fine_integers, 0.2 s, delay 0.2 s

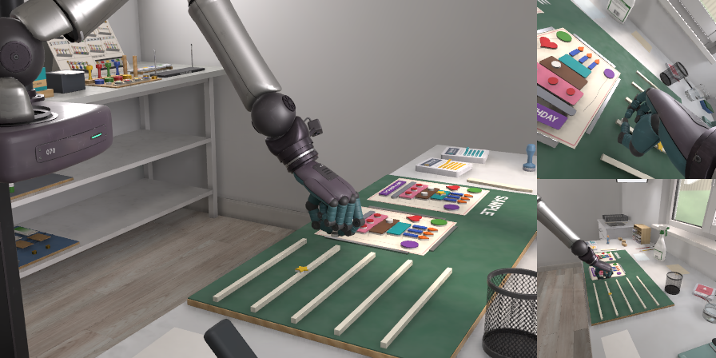R 555 199 788, 0 0 -100, 99 -17 0, 3, tips 18 33 107, 19 57 108, 7 45 65, -10 42 57, -22 42 52. Camera 871 -883 1216, -36 89 -28, 93 37 -1
55480,19860,78781,23999,20250,-28,257,1777,3334,10655,1874,5716,10812,666,4465,6476,-1000,4242,5709,-2185,4163,5181

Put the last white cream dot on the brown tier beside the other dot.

59945,29717,78564,23993,20258,19,0,1768,3626,10441,1952,5251,10571,668,4474,6478,-1010,4266,5704,-2154,4163,5170
